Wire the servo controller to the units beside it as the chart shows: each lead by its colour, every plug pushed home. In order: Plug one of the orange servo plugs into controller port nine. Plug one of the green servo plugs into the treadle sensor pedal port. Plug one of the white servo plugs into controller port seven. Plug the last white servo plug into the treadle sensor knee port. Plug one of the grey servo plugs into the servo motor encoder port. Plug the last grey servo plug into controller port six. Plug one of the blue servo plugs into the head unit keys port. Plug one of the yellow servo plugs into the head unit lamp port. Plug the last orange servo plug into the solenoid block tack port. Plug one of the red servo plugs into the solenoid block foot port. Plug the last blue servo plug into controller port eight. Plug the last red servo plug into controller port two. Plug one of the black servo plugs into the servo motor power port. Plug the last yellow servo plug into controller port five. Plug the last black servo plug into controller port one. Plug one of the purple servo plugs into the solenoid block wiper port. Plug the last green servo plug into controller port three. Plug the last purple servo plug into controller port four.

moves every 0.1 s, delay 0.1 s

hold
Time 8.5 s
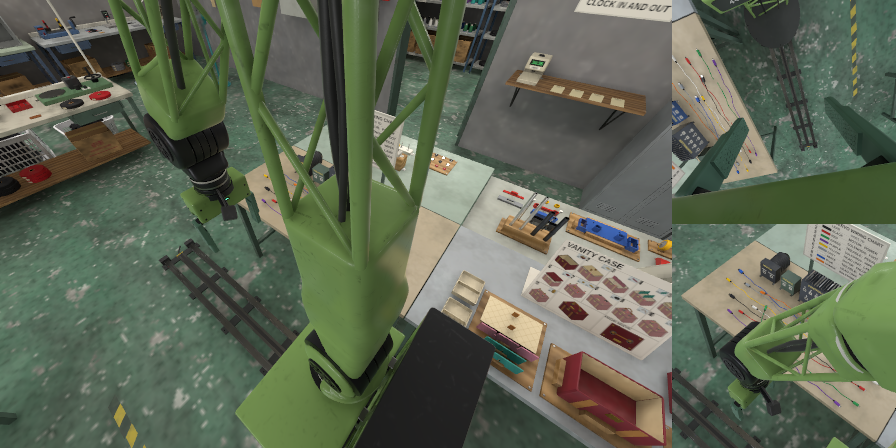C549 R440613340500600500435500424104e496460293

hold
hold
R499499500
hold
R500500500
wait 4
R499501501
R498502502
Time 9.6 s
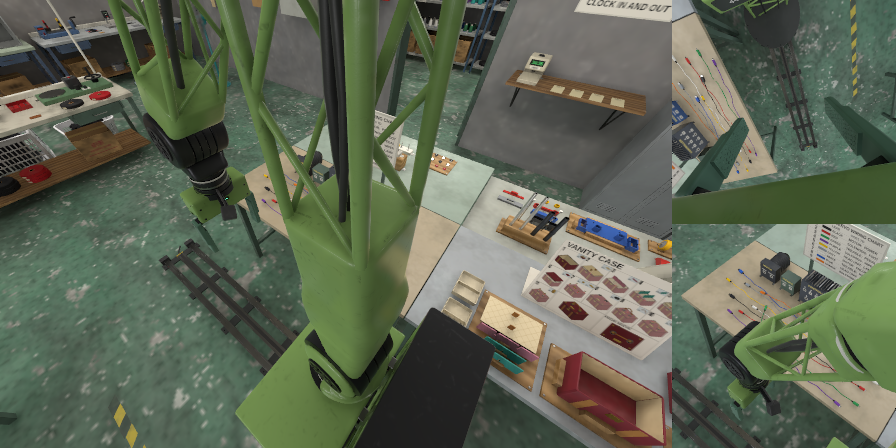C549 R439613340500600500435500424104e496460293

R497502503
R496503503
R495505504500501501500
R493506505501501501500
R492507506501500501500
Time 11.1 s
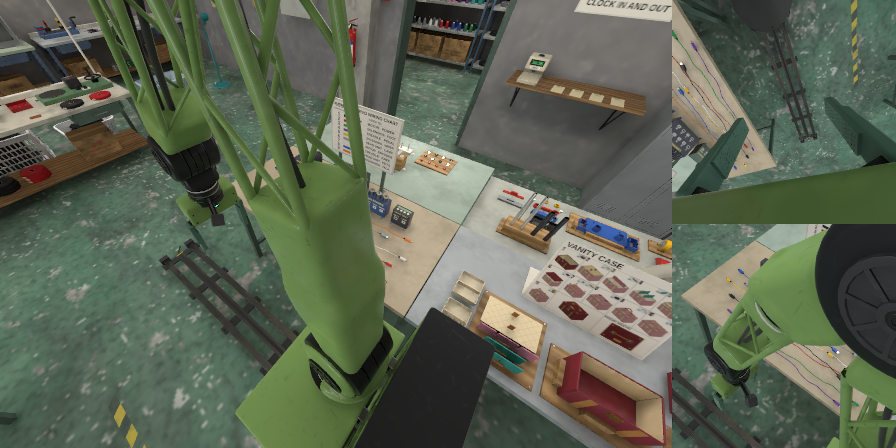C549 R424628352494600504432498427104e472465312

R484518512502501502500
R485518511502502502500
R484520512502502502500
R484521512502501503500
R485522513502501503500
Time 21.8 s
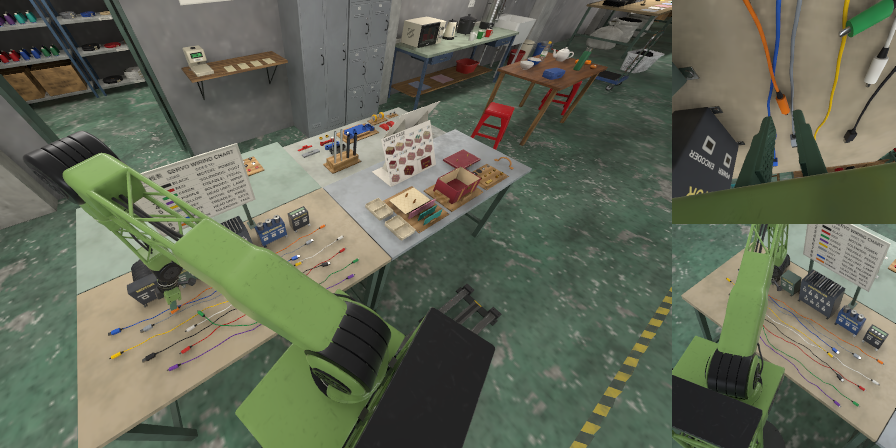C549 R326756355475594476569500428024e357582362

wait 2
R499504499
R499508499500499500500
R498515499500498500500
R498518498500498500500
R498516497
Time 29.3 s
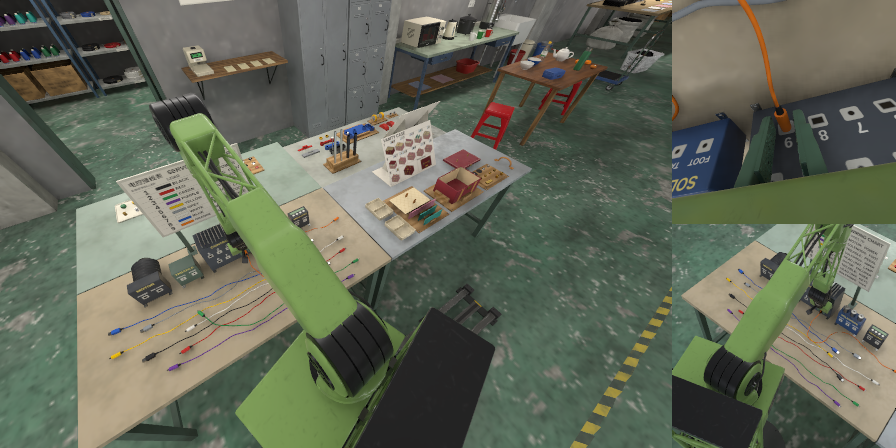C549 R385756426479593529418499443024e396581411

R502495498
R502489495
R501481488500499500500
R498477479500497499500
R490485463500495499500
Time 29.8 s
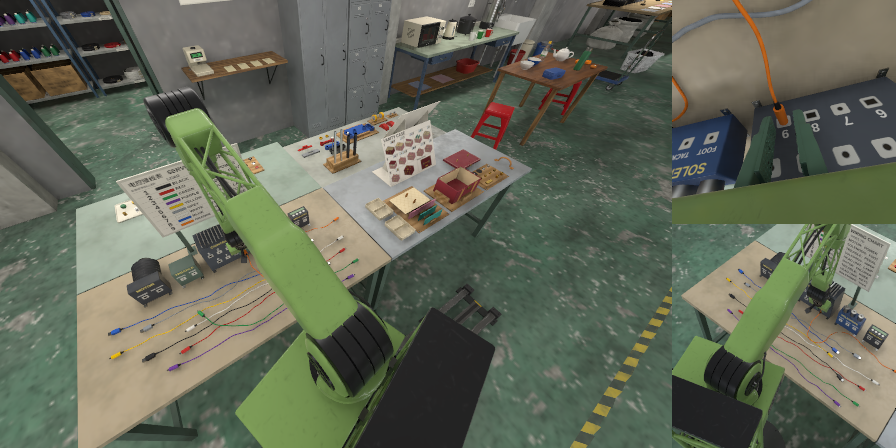C549 R386750422479593529418499442024e396577409

R480496451500492500500
R474503445499491500500
R474504444499490500500
R475503443500490499500
R474503443500491499500
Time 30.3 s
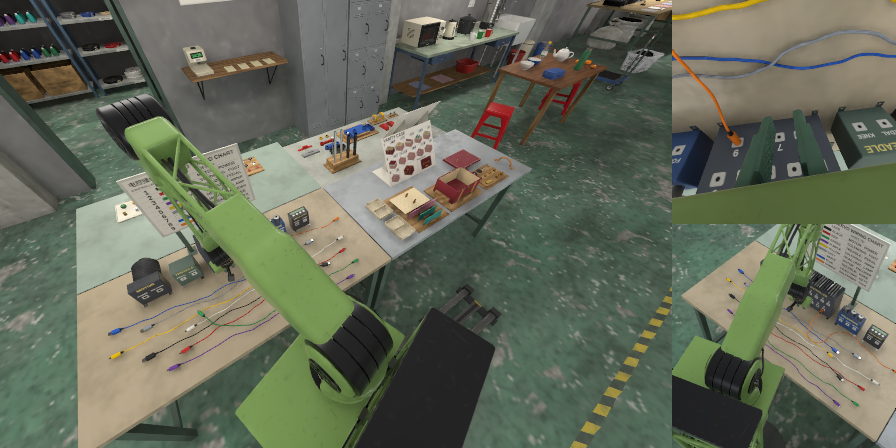C549 R375748395475594525428500430024e380574392

R474503443499491500500
R475503443499490500500
R475504444499490500500
R475504446499491500500
R479508455500492500500
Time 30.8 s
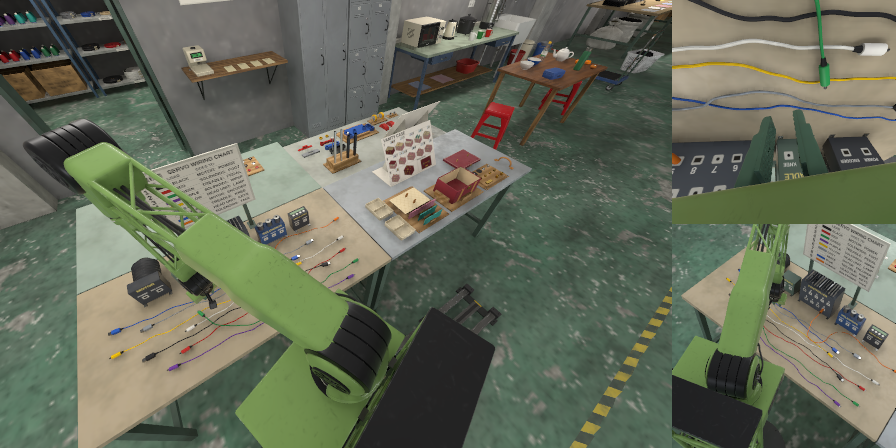C549 R361750364472594520442500419024e360577365

R485512466500494500500
R491514480
R496512492499499500500
R499507498
hold
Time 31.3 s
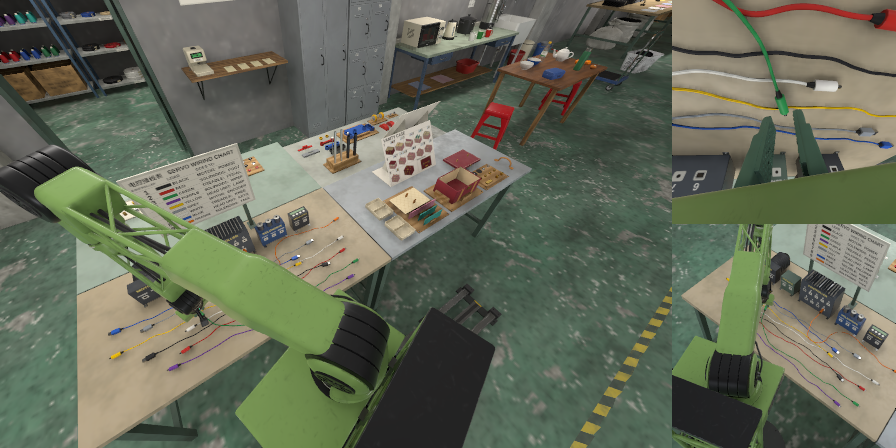C549 R355756351471594517448499415024e351584349

hold
hold
hold
R500504501501500500500
R500508501501500501500
R499515501502500502500
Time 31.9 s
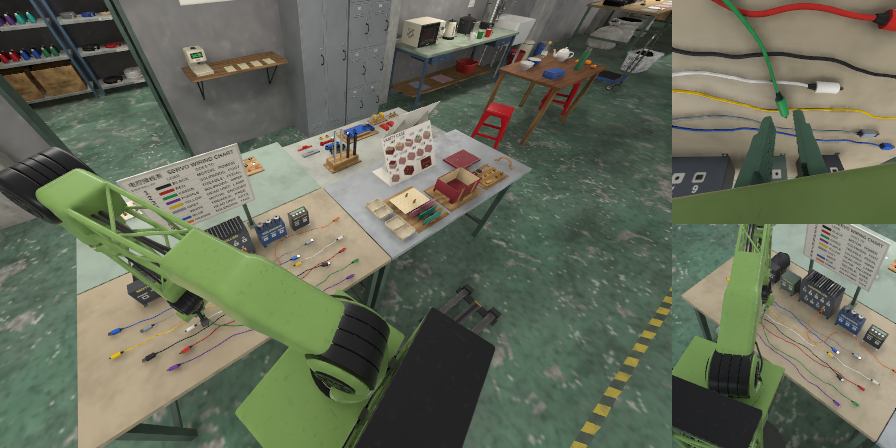C549 R355758351470594518448500415024e350586350

R498518502502501502500
R497516502
R497510502
R498506501
R499504500500500500476
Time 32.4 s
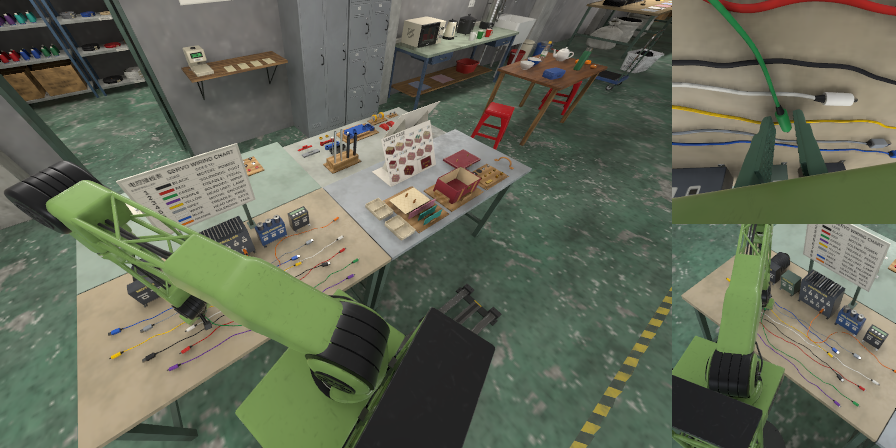C549 R354765352469593520447500415024e348594350

hold
hold
hold
hold
hold
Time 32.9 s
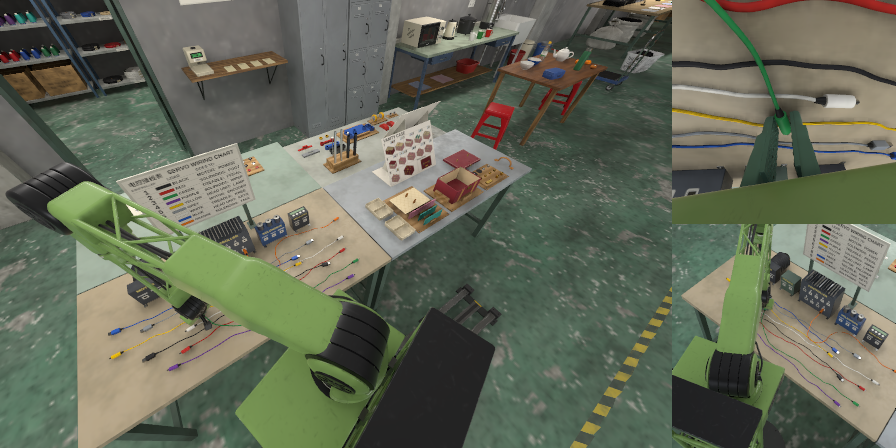C549 R354765352469593520447500415013e348594350

hold
hold
R500499500
R500494500500501500500
R500488501500503500500
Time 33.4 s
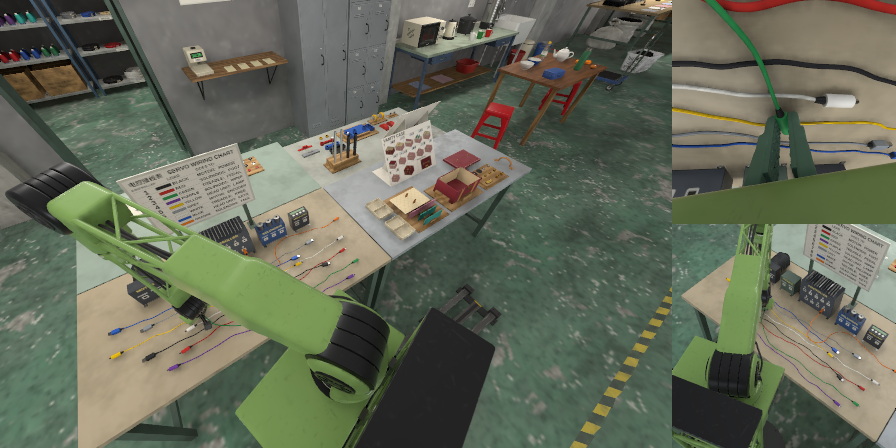C549 R354765352469593520447500415012e348594350

R497479505500507500500
R491473512500510500500
R479477525500513499500
R467486538499514498500
R462494544499515498500
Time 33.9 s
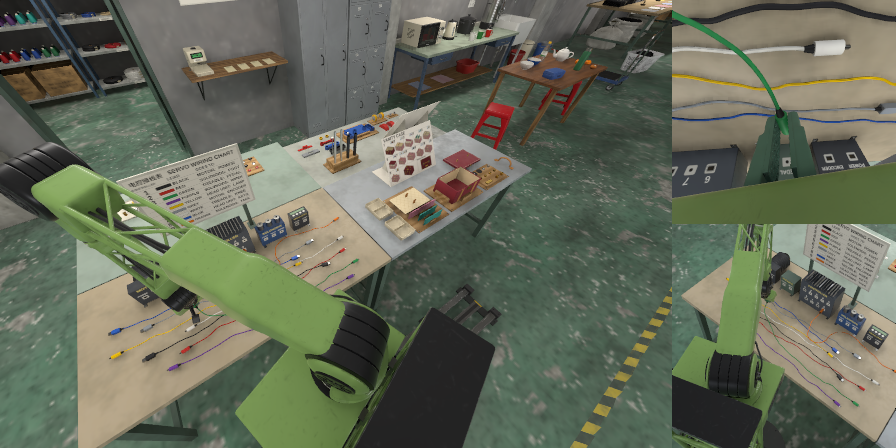C549 R347754360473593525433501426012e351581349

R463497544499514499500
R469504537499512500500
R477511531500510500500
R485509522
R490503513
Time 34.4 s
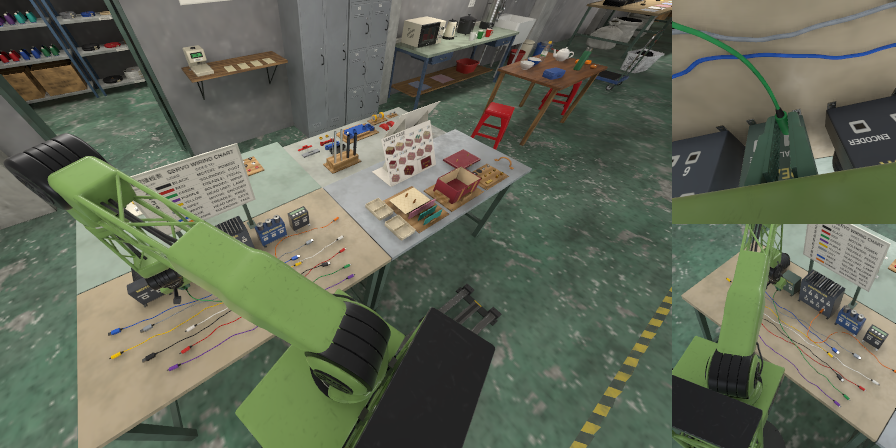C549 R330756381481594528418501442012e355582357

R496500506
R499501502500501500500
hold
hold
hold
hold
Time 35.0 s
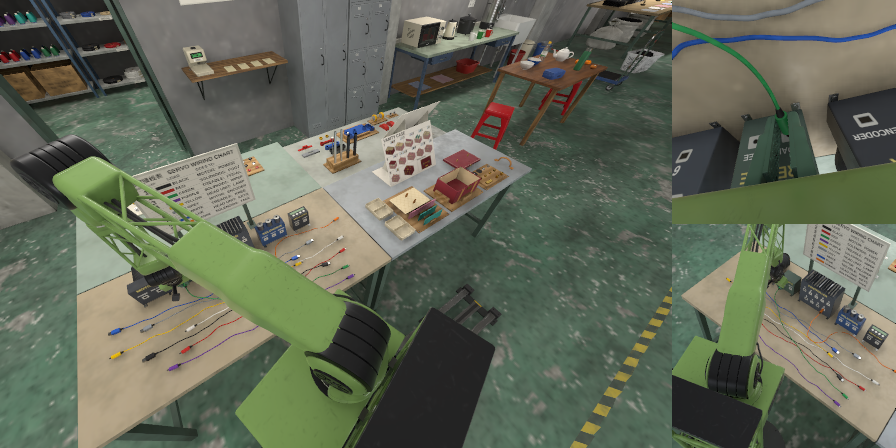C549 R329756382481594528418501443012e355582358

hold
R499501501500500501500
R498501503
R498501504
R498500504
R498500503
R497500504
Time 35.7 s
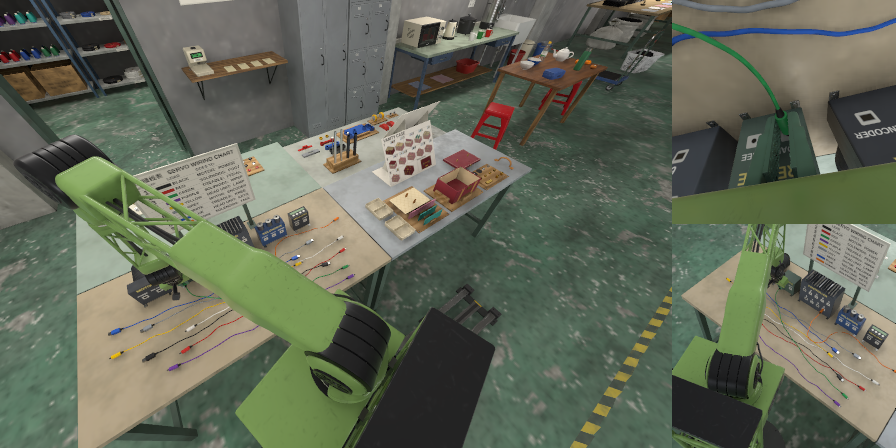C549 R328757384480594528418500443012e355583359

R497500505
R496500505
R496500506
R495500507
R494500508
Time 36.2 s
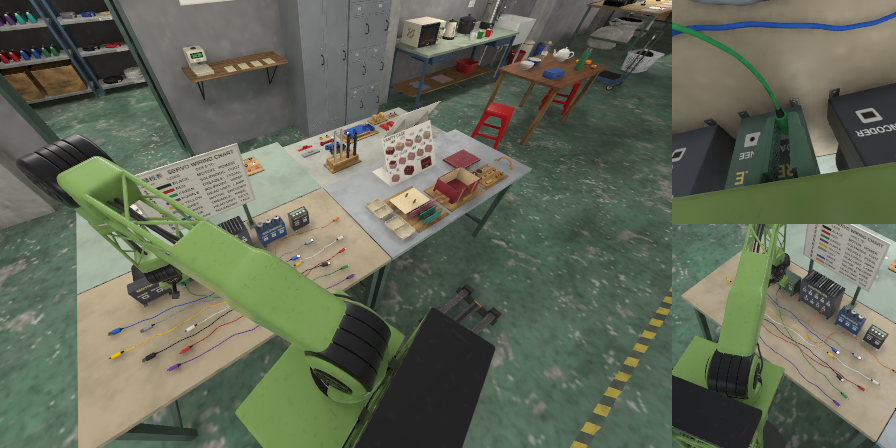C549 R327757385481594528418500443012e355583360

R495500507
hold
hold
R498500502
R500500499501500501511
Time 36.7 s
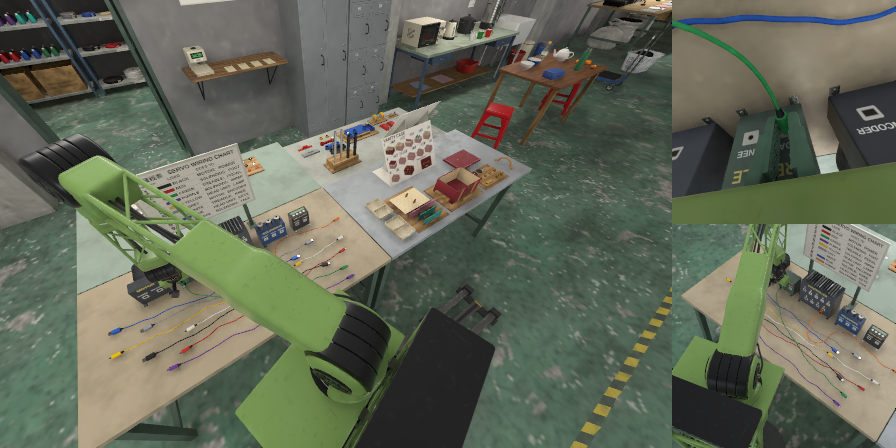C549 R327757386481594528418500443012e356583360

hold
hold
R500500500
R501499499
R501494498
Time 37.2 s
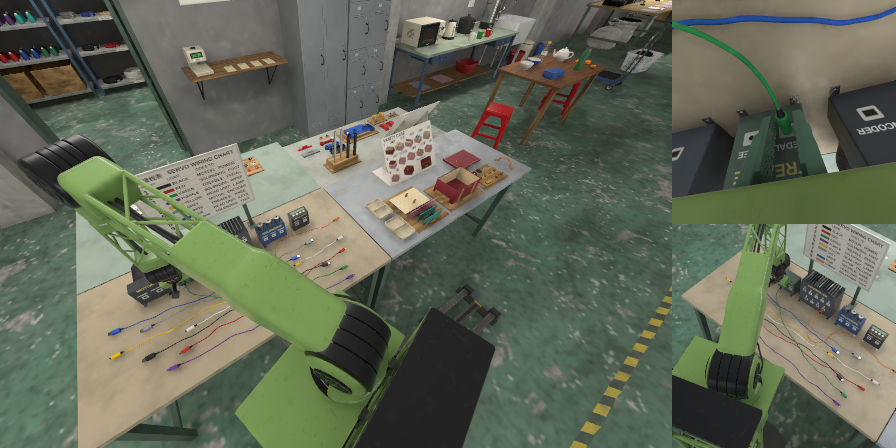C549 R327756385480594528418500443024e356583360

R503489497
R511482496500502500500
R521477498500505500500
R536483507500511500500
R551496517500517500500
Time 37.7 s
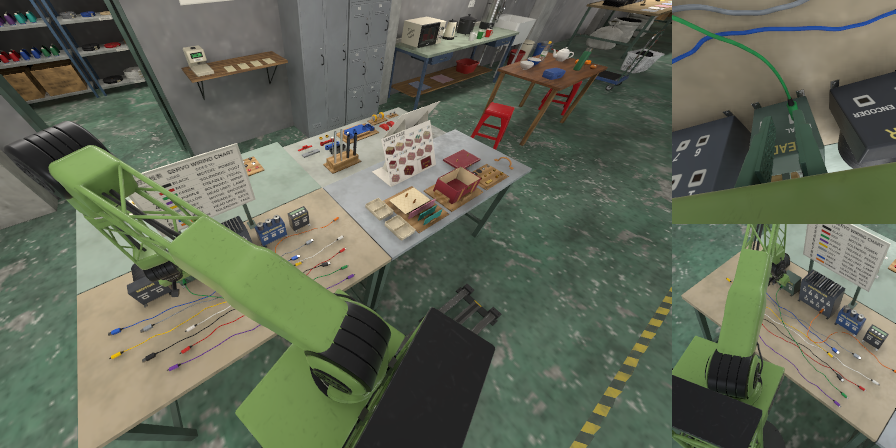C549 R336748385483594530413500450024e359574361

R558502522500519500500
R559502522500520500500
R558501521500520499500
R557502520500519499500
R550502518500516499500
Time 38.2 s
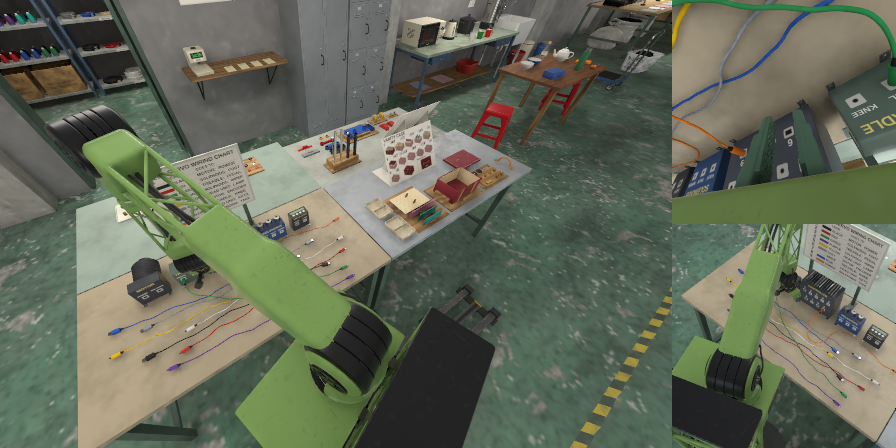C549 R368749397494594534401499484024e369573377

R540501514500513500500
R527501510500509500500
R517501506500506499500
hold
R502500500
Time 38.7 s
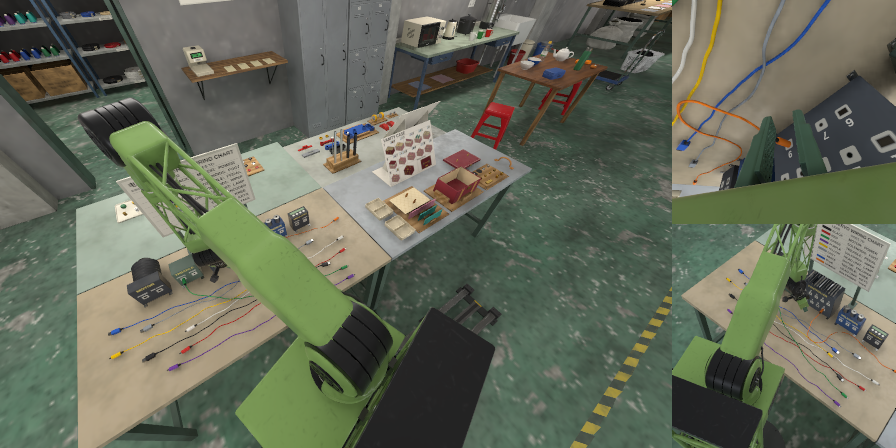C549 R381749402500594534400500500024e375574385

R500500500
hold
hold
hold
B499497496
B497490483
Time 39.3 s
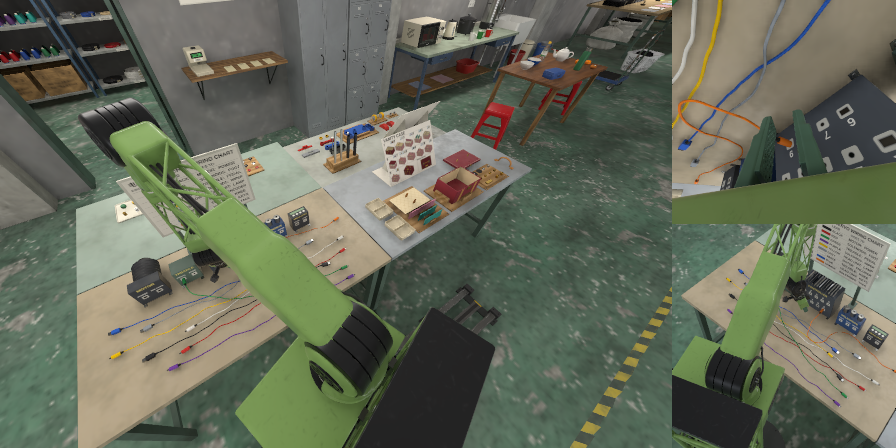C549 R381749402500594534400500500024e375574385

B494480465
B491471450
B490465440
B492463436
B494465439
